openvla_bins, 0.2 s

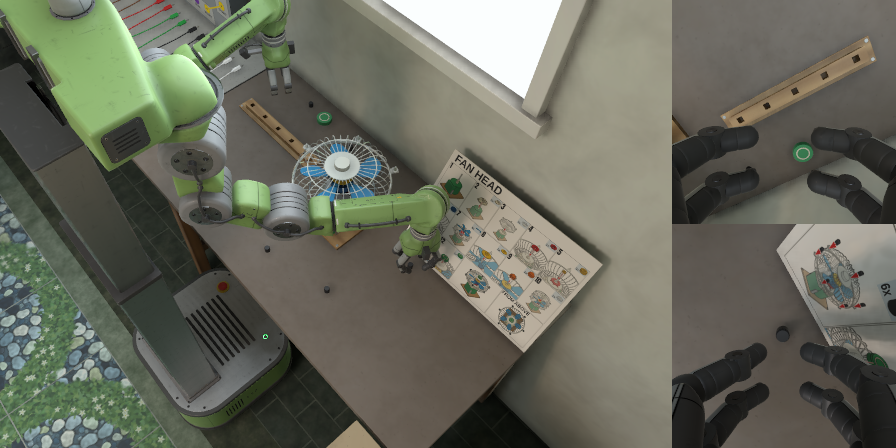R 199 96 1464, 0 53 85, 98 -17 11, 26, tips 19 -21 147, 18 21 147, -18 21 146, -18 -21 146. L -154 -379 1576, 0 54 84, -20 -83 53, 36, tips 19 26 130, 18 -26 131, -18 -26 131, -18 26 131. Base. Camera 1350, 0 -54 -84

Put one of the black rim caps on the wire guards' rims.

127 136 141 128 128 128 52 128 128 128 128 128 128 128 128 128 128 128 128 128 128 128 128 128 128 72 128 128 128 128 128 128 128 128 128 128 128 128 128 128 128
